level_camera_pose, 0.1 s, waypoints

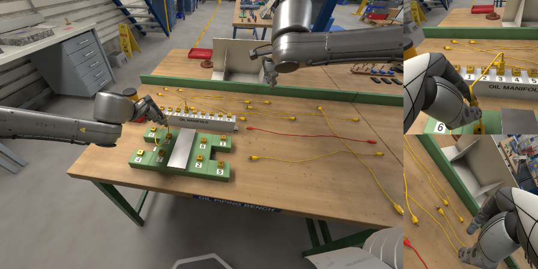R 249 284 534, 31 95 -1, 1 0 100, 13, tips 15 30 134, 17 71 136, 7 47 80, -11 43 71. L -151 421 480, 50 86 13, 25 0 -97, 1, tips 17 -38 134, 17 -63 136, 7 -49 68, -11 -47 60. Base. Head -9 46. Camera 539, 0 72 69, 100 0 0
R562571383531595499501500600013t500500500i500500500m500500500r500500500 L462605370550586513525500403001t500500500i500500500m500500500r500500500 B500500500 E500500

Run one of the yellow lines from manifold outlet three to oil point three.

R562571383530595499501501600013t500499500 L464608367549586513525500403000t501482494i503519493 E497500
